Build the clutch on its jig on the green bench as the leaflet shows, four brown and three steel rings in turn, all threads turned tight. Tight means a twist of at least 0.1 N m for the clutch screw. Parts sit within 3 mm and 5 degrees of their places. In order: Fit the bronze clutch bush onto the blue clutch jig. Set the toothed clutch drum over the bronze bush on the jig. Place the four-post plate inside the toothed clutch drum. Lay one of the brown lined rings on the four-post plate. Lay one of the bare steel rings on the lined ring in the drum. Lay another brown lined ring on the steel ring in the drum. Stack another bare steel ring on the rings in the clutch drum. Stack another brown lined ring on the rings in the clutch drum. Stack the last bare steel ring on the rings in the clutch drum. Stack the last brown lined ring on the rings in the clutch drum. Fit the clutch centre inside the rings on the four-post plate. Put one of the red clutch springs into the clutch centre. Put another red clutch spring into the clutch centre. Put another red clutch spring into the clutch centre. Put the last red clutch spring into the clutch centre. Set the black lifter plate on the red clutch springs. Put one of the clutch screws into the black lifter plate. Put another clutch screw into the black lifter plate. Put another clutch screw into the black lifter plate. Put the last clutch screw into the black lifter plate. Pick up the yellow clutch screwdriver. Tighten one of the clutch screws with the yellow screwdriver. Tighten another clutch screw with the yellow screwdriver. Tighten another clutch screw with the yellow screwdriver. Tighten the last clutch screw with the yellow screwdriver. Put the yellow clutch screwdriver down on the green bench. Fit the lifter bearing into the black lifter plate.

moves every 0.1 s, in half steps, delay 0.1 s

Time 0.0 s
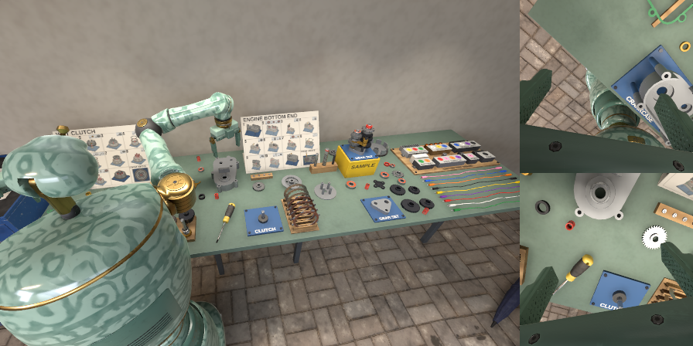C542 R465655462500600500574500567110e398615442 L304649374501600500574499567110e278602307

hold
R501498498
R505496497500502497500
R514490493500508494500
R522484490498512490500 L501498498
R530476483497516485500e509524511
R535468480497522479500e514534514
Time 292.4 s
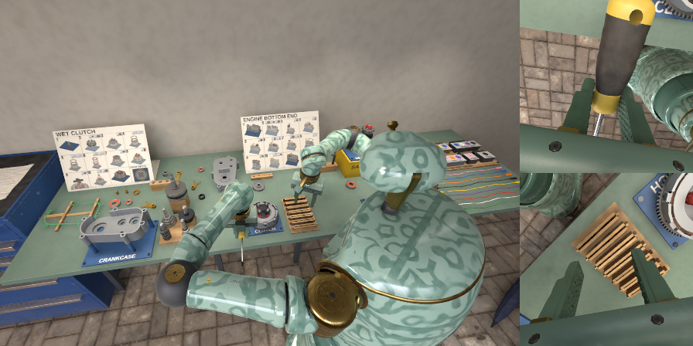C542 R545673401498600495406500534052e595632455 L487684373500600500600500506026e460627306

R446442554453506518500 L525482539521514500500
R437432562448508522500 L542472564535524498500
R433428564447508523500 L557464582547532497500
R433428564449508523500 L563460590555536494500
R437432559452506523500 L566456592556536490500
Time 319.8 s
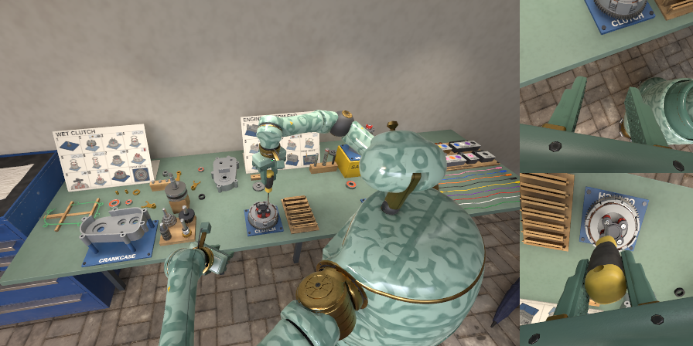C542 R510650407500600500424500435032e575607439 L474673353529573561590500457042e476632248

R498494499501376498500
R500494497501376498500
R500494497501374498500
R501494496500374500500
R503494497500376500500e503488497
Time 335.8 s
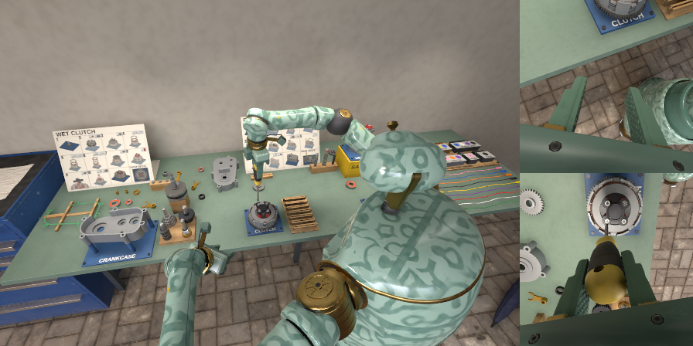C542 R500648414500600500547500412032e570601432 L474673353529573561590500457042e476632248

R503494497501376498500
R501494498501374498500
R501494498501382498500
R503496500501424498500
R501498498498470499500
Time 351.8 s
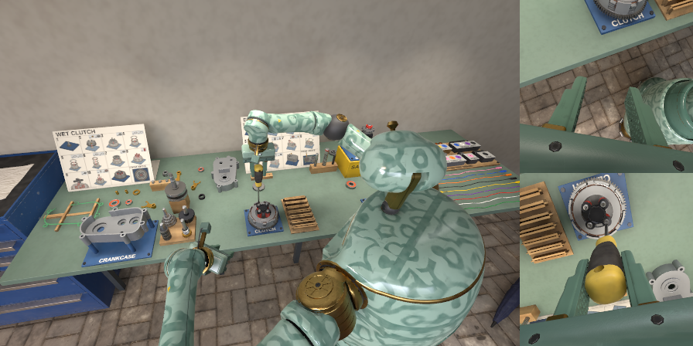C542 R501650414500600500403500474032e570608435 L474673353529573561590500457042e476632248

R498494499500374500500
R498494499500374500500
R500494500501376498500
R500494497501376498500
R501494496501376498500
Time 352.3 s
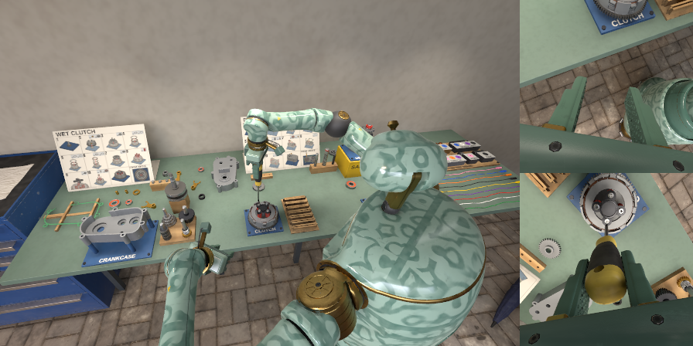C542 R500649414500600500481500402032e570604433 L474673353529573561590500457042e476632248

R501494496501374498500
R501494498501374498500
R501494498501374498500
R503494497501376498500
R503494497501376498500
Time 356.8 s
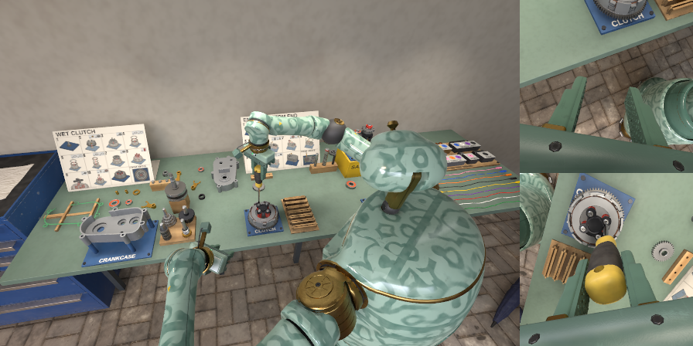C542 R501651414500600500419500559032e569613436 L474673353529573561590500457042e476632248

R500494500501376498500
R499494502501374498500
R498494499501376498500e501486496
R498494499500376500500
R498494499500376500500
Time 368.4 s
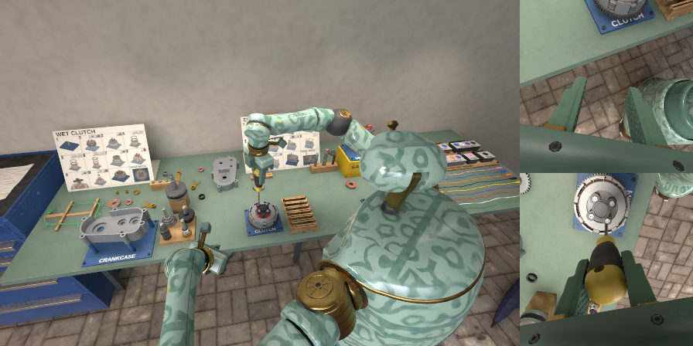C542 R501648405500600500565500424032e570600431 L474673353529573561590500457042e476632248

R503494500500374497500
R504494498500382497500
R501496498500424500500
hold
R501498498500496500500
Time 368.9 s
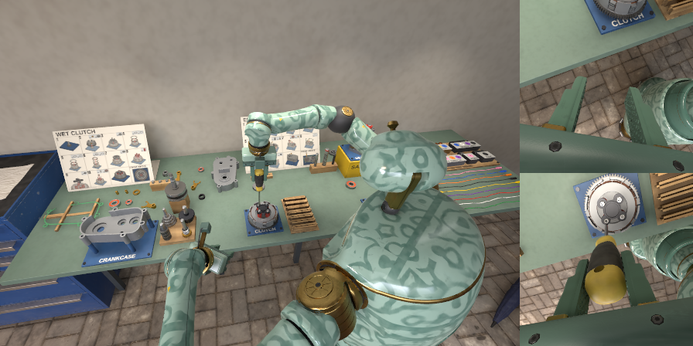C542 R502647405500600500599500513032e571597430 L474673353529573561590500457042e476632248

hold
R501502498
R502516501500506500500
R502530501500512500500
R500532500
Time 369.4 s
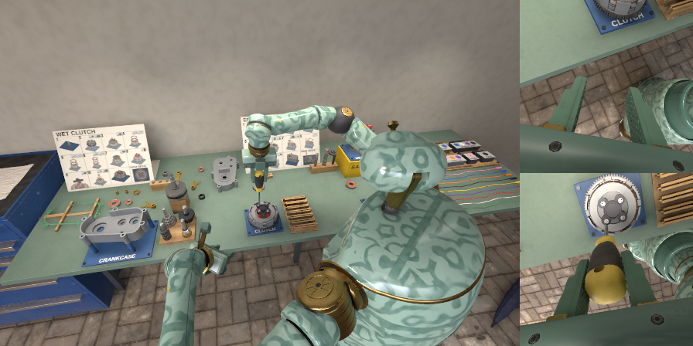C542 R502649405500600500599500512032e570598430 L474673353529573561590500457042e476632248

R500526500500512500500e495522509
R500514500500550500500e496520507
R500504500500594503500
R499504502500618503500
R499504502499624502500
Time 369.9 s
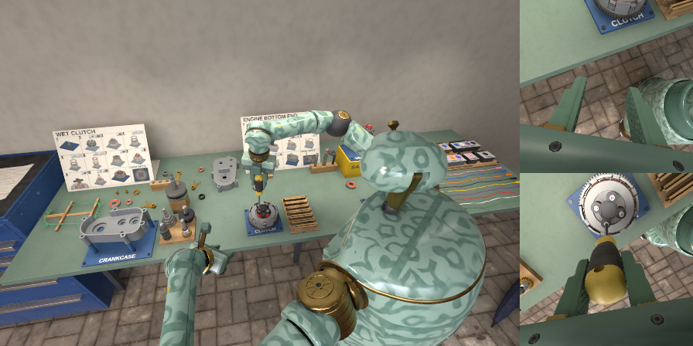C542 R502653405500600500594500466032e570603432 L475673353529573561590500457042e476632248

R497504503499624502500
R500504503499626502500
R500504503500626503500
R500504503502626501500e496518505
R500504503500626500500
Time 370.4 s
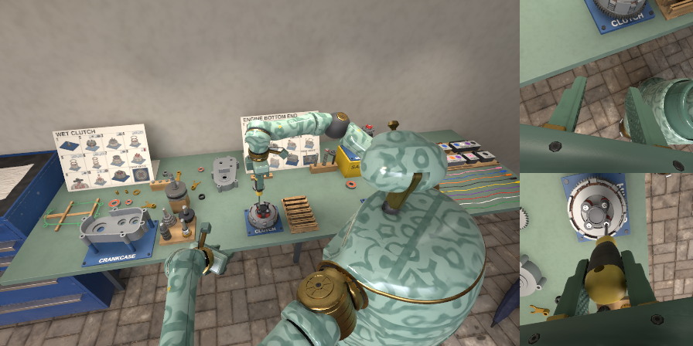C542 R501653405500600500512500401032e569605433 L475673353529573561590500457042e476632248

R502504504499624502500
R503504503500624503500
R503504503502624501500
R502504501500624500500e495524503
R502506501500624500500
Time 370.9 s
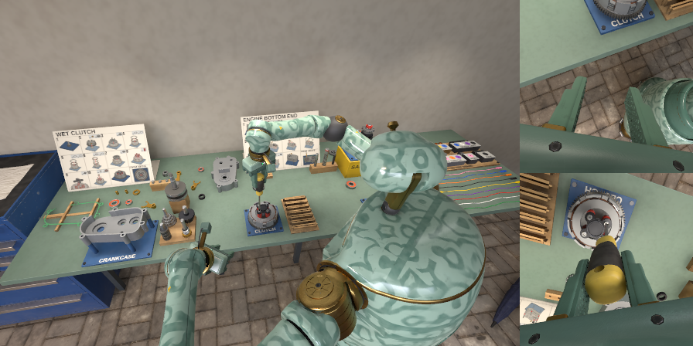C542 R502653406500600500417500445032e568609434 L475673353529573561590500457042e476632248

R503506500500626500500
R503506500500626500500
R503506500500626500500
R503506500500624500500
R504506498500624500500
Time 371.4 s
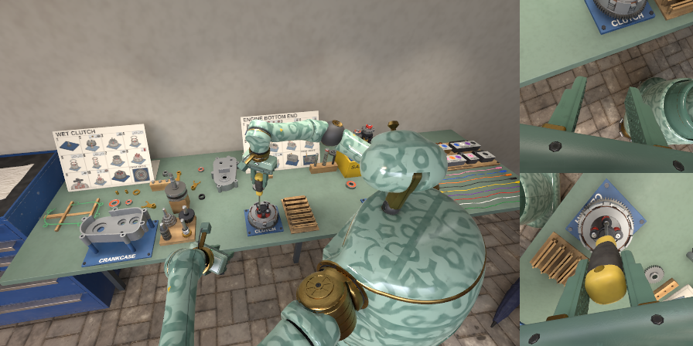C542 R502653406500600500413500550032e567614435 L474673353529573561590500457042e476632248

R504506498500626500500
R501506498500626500500
R501506498500616500500
R501496498500576500500
R503488500501524498500
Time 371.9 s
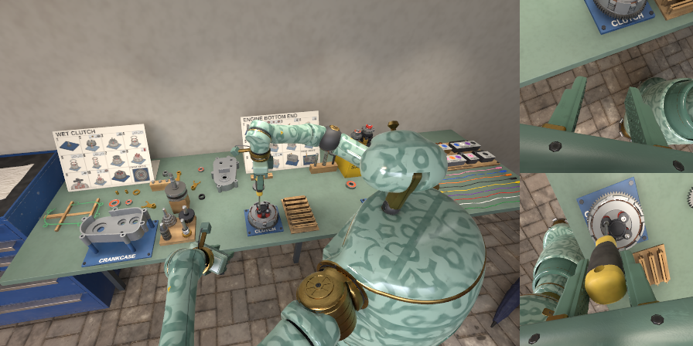C542 R502653405499600500501500600032e566619434 L474673353529573561590500457042e476632248

R502484501500456497500
R502488501501404498500
R502494501500382500500
R502494501500378500500
R499494502501376498500
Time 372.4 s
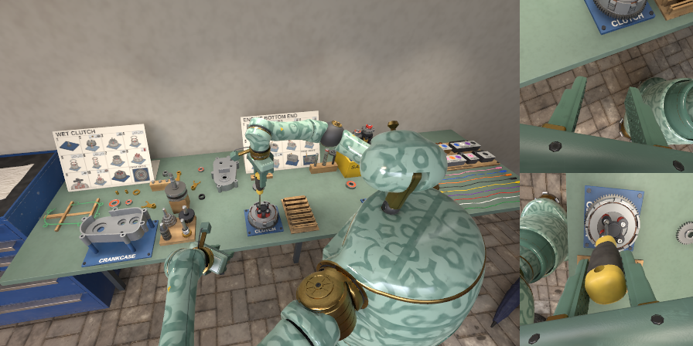C542 R502651405500600500443500582032e567615434 L474673353529573561590500457042e476632248

R499494502501374498500
R499494502501376498500
R499492502500376500500
R500494500501374498500
R498494499501374498500e500488494
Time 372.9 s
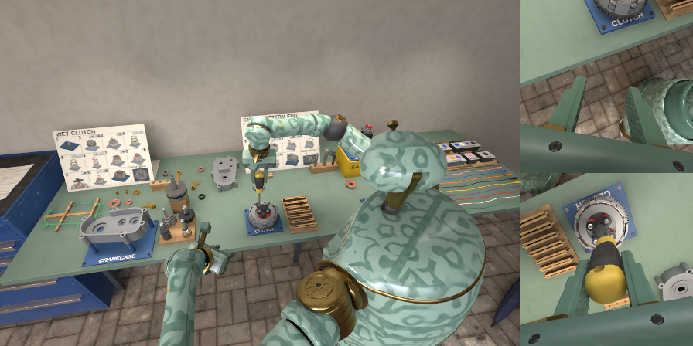C542 R502650406500600500401500484032e568608433 L474673353529573561590500457042e476632248

R498494499501376498500
R498494499500376500500
R498494499500376500500
R501494498501376498500
R500494497501374498500
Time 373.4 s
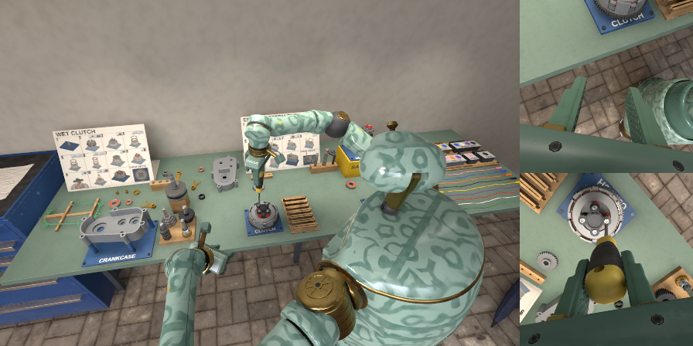C542 R501649406500600500471500404032e569604432 L475673353529573561590500457042e476632248

R500494497501376498500
R501494498501376498500
R503494497501374498500
R503494497501374498500
R503496497501376498500
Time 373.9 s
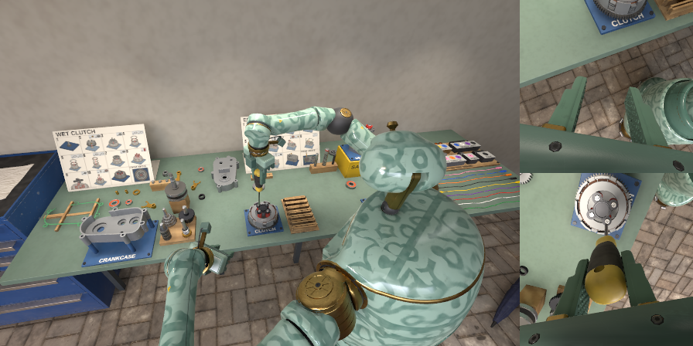C542 R501648405500600500574500432032e570599430 L474673353529573561590500457042e476632248

R501496498501374498500e501496498
R503494500500382497500
R503496500498426499500
R501498498500470500500
hold
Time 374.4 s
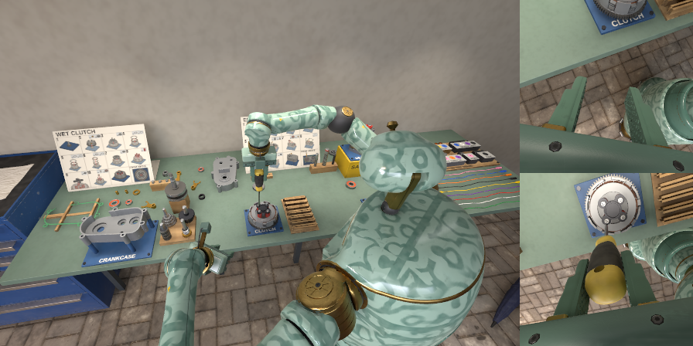C542 R502647405500600500599500515032e570598430 L474673353529573561590500457042e476632248

hold
R503514500500500500500
R502530501
R502534501
R500526500500506500500
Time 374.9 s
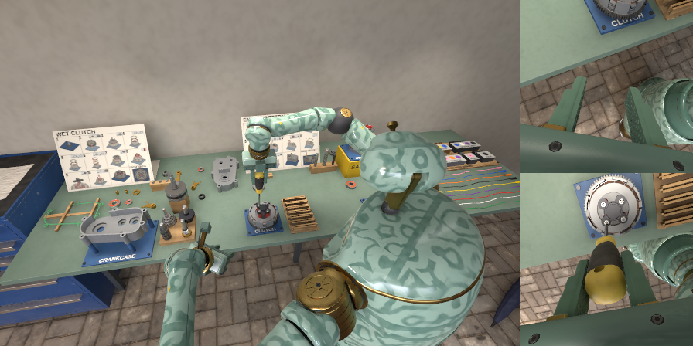C542 R502651405500600500599500516032e570599431 L474673353529573561590500457042e476632248

R500514500500544500500
R500504500499588502500
R499504502500610503500
R499504502499614502500
R499504502499616502500
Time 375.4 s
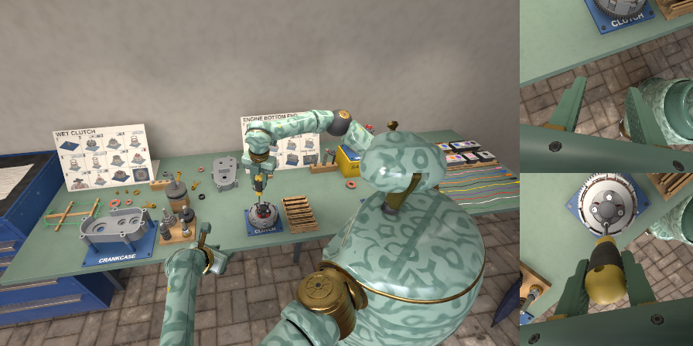C542 R502654405500600500590500457032e570602432 L475673353529573561590500457042e476632248

R500504503500616500500e496516505
R500504503500616500500
R500504503500616503500
R500504503500616503500
R502504504502616501500
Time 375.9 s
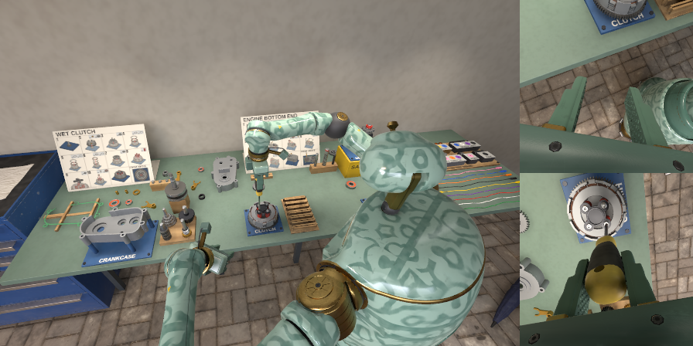C542 R501653405500600500509500400032e569605433 L475673353529573561590500457042e476632248

R502504504500616500500
R502504504500616500500e496520505 Le502500501
R503504503502616501500
R503506503502616501500
R502506501500618500500
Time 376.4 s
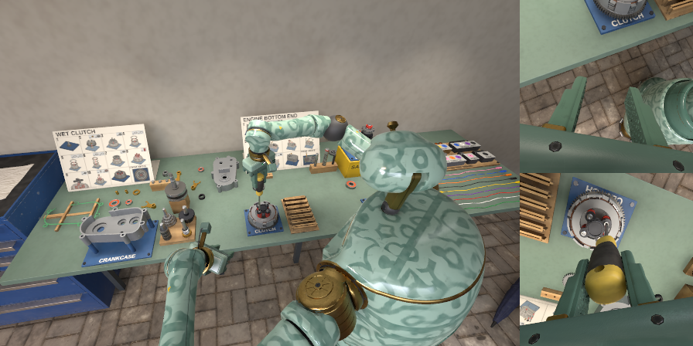C542 R502653406499600500420499441032e569608434 L474673353529573561590500457042e476632248

R502506501500618500500
R503506500500618500500
R504506501500616500500
R503506500500616500500e492524501
R503506500501616498500
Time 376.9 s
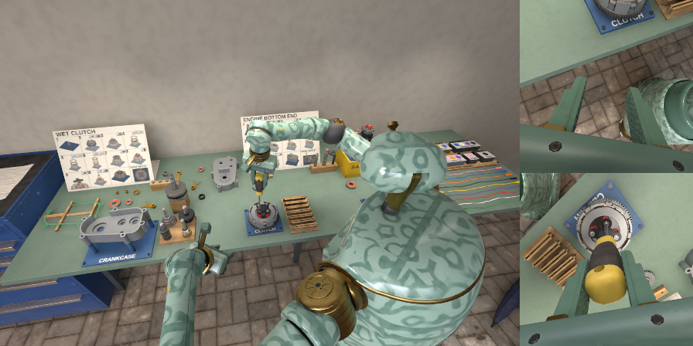C542 R502653406499600500408499539032e568612435 L475673353529573561590500457042e476632248

R503506497501616498500
R504506498500616500500
R503506500500616500500
R503506500500608500500e490528497
R501496498500570497500
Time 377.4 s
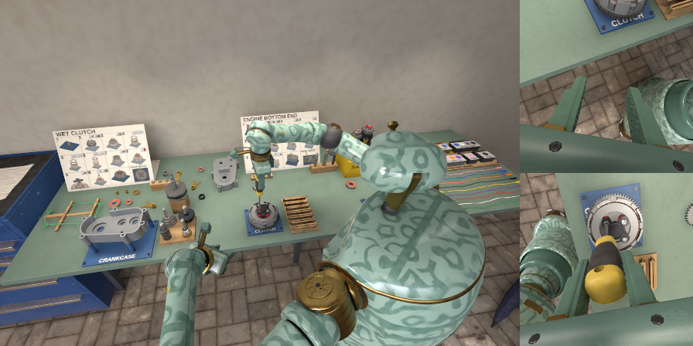C542 R502653405499600500485500599032e567618435 L475673353529573561590500457042e476632248

R503488500500522497500
R502486501500456497500
R502488501500406500500
R502492501500380500500
R500494503500376500500
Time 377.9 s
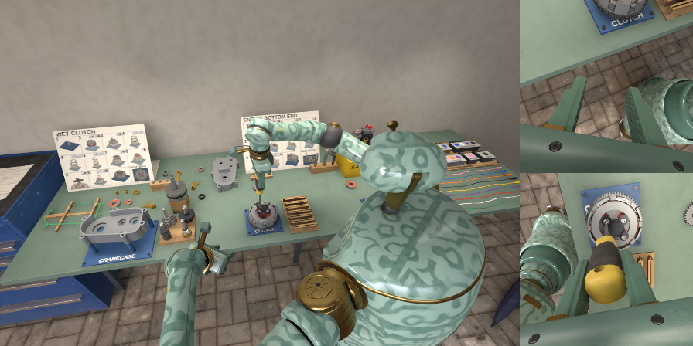C542 R502651405500600500463500593032e566616434 L475673353529573561590500457042e476632248

R500494503501374498500
R499494502501376498500
R500494500501376498500
R500494500500376500500e506486500
R500494500500374500500
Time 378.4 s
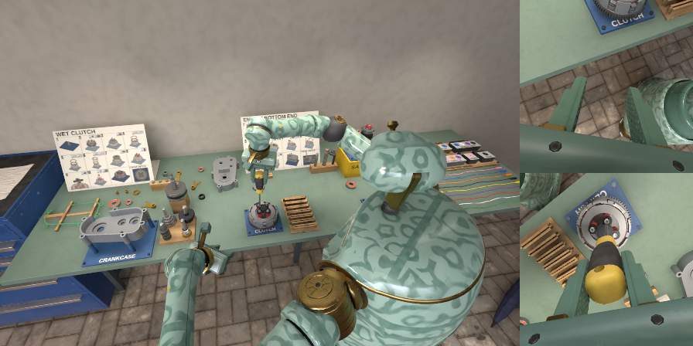C542 R502650406500600500400500507032e568609433 L474673353529573561590500457042e476632248

R498494499500374500500
R498494499501376498500
R498494499501376498500
R498494499501374498500
R498494499500374500500
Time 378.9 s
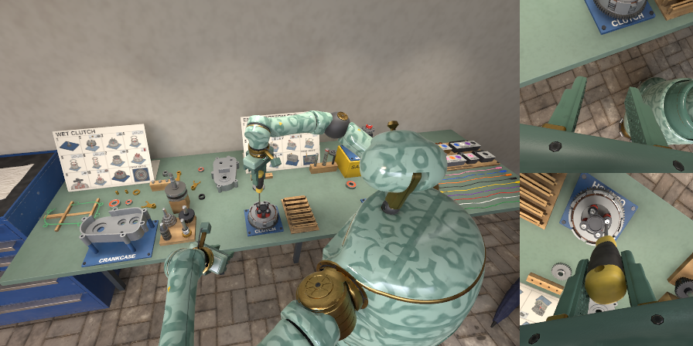C542 R502649406500600500450500413032e569604432 L474673353529573561590500457042e476632248

R500494497500376500500
R501494498501376498500e503492497
R503494497501374498500
R501494496501374498500
R503494497501376498500
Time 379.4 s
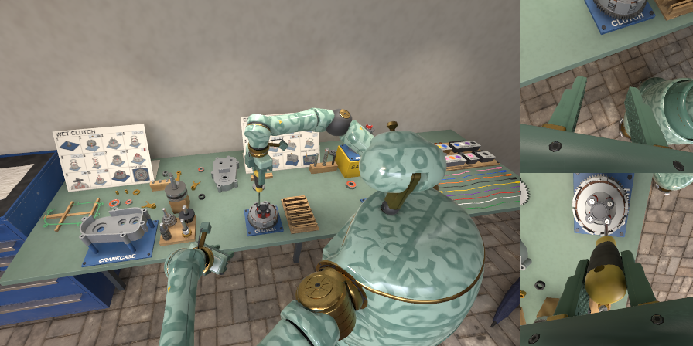C542 R501648405500600500556500417032e570601431 L474673353529573561590500457042e476632248

R503494497501374498500
R503494500500374497500
R503494500501382498500
R501498498500424500500
R501498498500470500500
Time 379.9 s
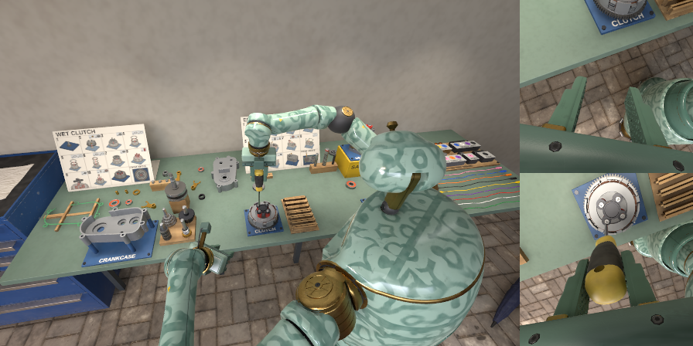C542 R502647405500600500600500510032e570598430 L474673353529573561590500457042e476632248

hold
hold
R503516500500508500500
R503530500500512500500
R502534501500510500500
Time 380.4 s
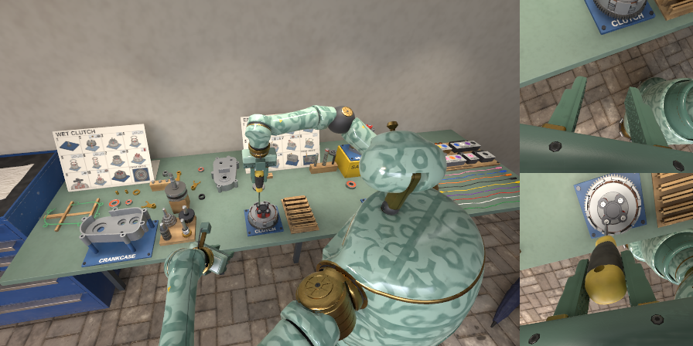C542 R502650405500600500599500512032e571598430 L474673353529573561590500457042e476632248

R500526500500512500500
R500514500500550500500
R500504500500594500500e496516505
R499504502499618502500
R499504502499624502500
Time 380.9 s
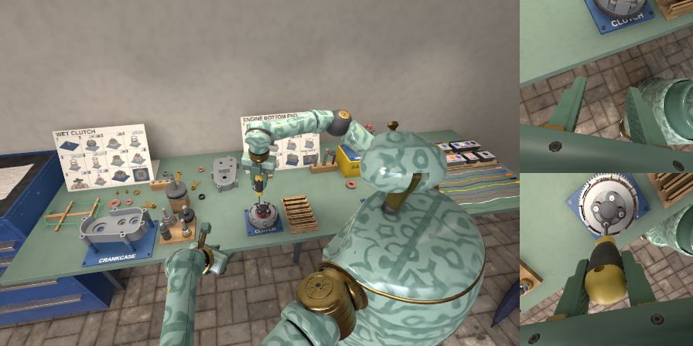C542 R502654405500600500594500466032e570602432 L475673353529573561590500457042e476632248

R500504503499626502500
R500504503499626502500
R500504503499626502500
R500504503500624500500
R500504503502624501500e495520506
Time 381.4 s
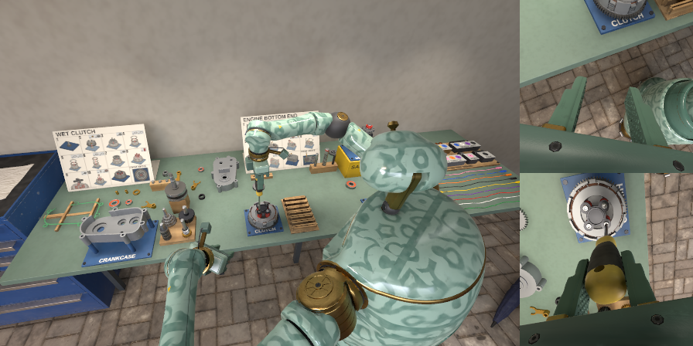C542 R502654405500600499511499401032e569605433 L475673353529573561590500457042e476632248

R502504501502624501500
R503504503502624501500
R503504503500624500500
R503506503500626500500
R503506503500626500500
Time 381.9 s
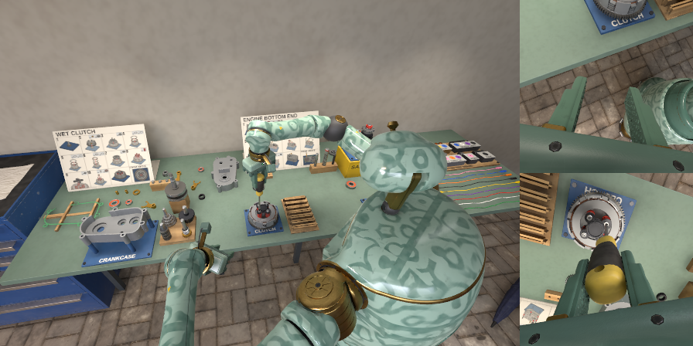C542 R502654406500600499417499445032e569609434 L475673353529573561590500457042e476632248

R504506501502626501500
R503506500501624498500
R503506500501624498500e494526500
R503506500500626500500
R504506498500626500500
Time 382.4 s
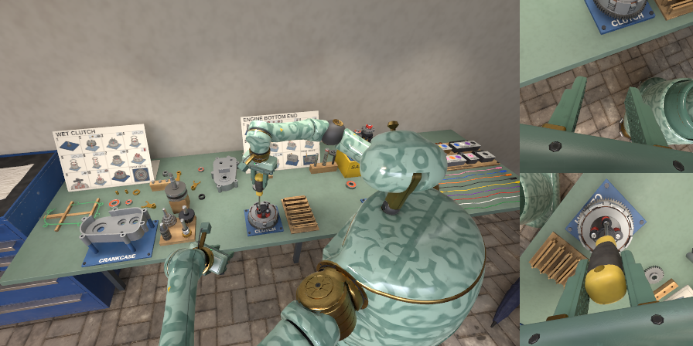C542 R502653405499600500414499550032e568613435 L474673353529573561590500457042e476632248

R503506500500624500500
R501506498501624498500
R501506498500618497500
R503496500500576500500
R503488500500522500500
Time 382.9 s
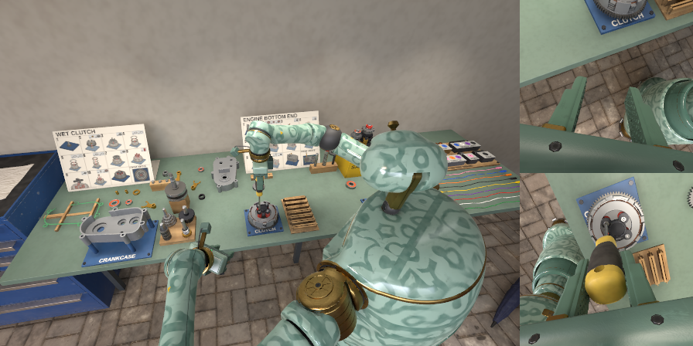C542 R502653405500600500501500600032e566619434 L474673353529573561590500457042e476632248

R503486500500456497500
R503488500500406497500e506480500
R502492501501382498500e509480502
R500494503500376500500e509478502
R500494503500374500500
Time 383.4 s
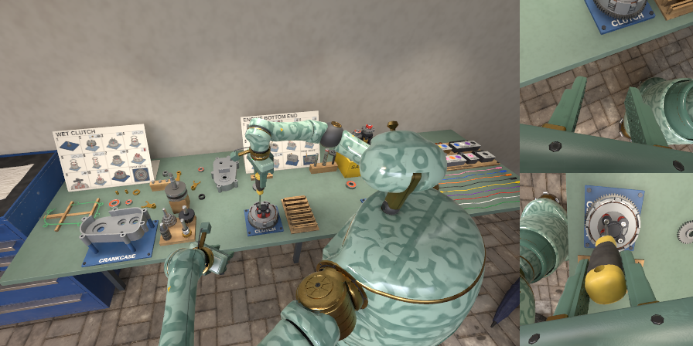C542 R502651405500600500444500583032e567615434 L474673353529573561590500457042e476632248

R499494502501374498500
R499494502503374500500
R497494500501376498500
R499494502500374500500
R498494499500374500500e503486497
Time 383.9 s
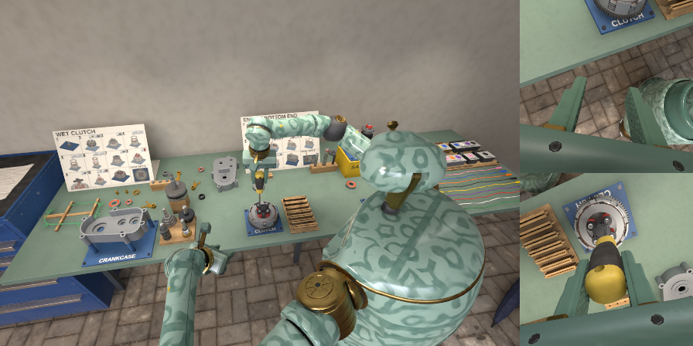C542 R502650406500600501401500485032e568609434 L474673353529573561590500457042e476632248

R498494499501376498500
R500494497501374498500
R500492497501376498500
R501494498501376498500
R498494499500374500500
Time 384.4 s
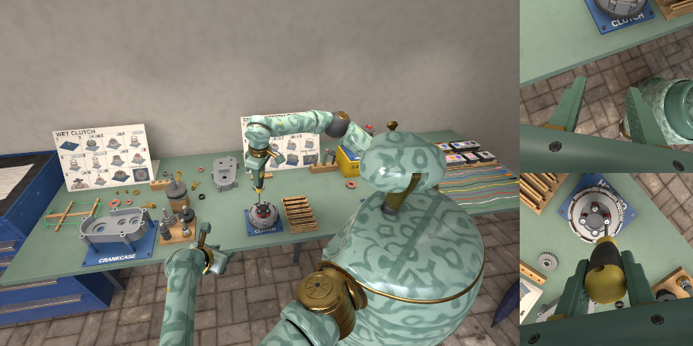C542 R502649405500600500470500405032e569604432 L474673353529573561590500457042e476632248

R500494497500374500500
R501494498501376498500
R503494497501374498500e503492497
R503494497501374498500
R501496498501374498500
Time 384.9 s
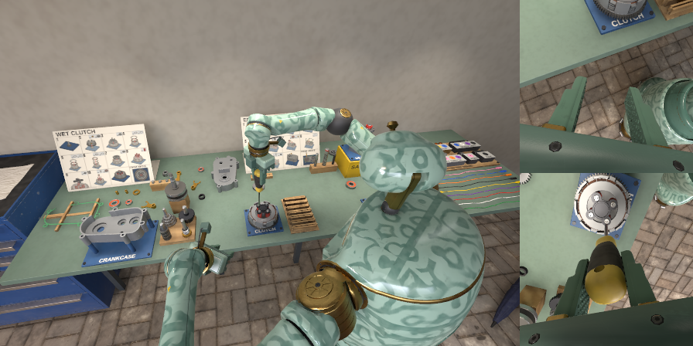C542 R502648405500600500573500432032e570600431 L474673353529573561590500457042e476632248

R503496500501376498500
R504494498501384498500
R503496500501424498500
hold
R501498498500494500500
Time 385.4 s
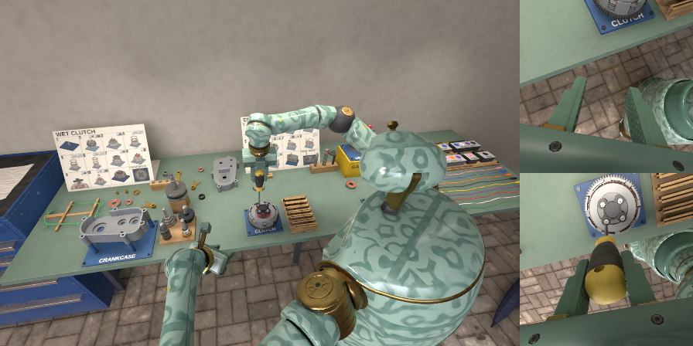C542 R502648405500600500599500515032e571597430 L475673353529573561590500457042e476632248

R501498498
hold
R500502500500502500500
R500516500500512500500
R500530500500520500500
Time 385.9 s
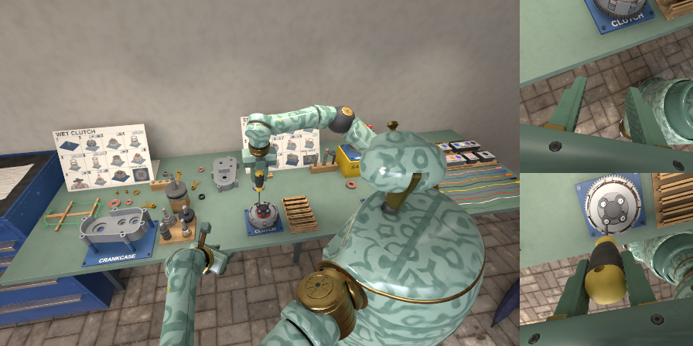C542 R502648405500600500599500514032e571598430 L474673353529573561590500457042e476632248

R500532500500516500500
R502526501500514500500
R501514498499550502500
R500506500499594502500e498514506
R499504502499616502500
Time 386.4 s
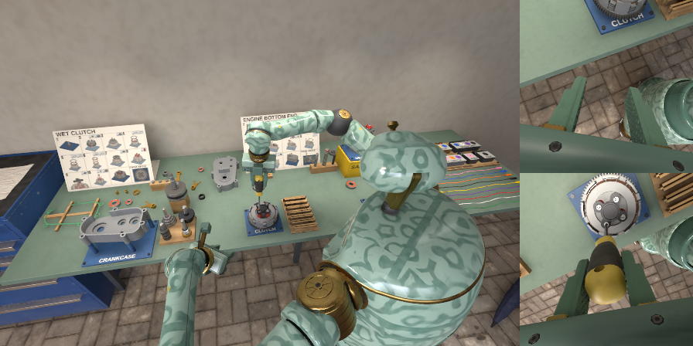C542 R502654405500600500598500483032e570601432 L475673353529573561590500457042e476632248

R499504502499622502500
R499504502499624502500
R500504503499624502500e495518506
R500504503499624502500
R500504503499624502500
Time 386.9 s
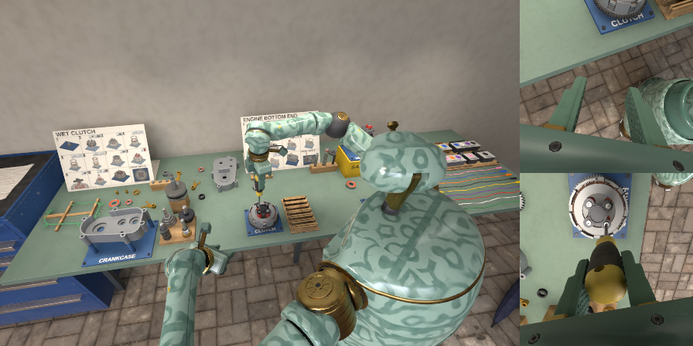C542 R501654405500600500531500405032e569604432 L475673353529573561590500457042e476632248

R502504501502624501500
R502504501502624501500
R502504501502624501500e496524505
R502504504499624502500
R503506503499624502500
